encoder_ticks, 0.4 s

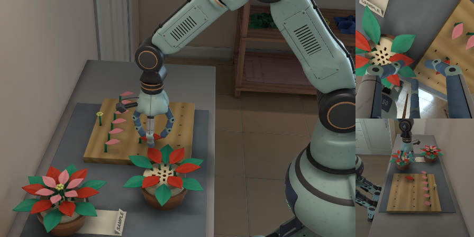R joints 6 21 107 6 43 80, 448 -32 147, 0 6 -100, 0 -100 -6, 49, tips 0 -32 147, 28 16 146, -28 16 146. Torso joints 254. Base. Camera 318 1021 976, 5 -81 -59, -100 -7 2
2113,2282,3271,2116,2543,2956,49,0,-32,147,28,16,146,-28,16,146,254,0,0,2048

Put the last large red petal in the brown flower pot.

2181,2297,3269,2161,2504,3274,49,0,-32,147,28,16,147,-28,16,146,254,0,0,2048
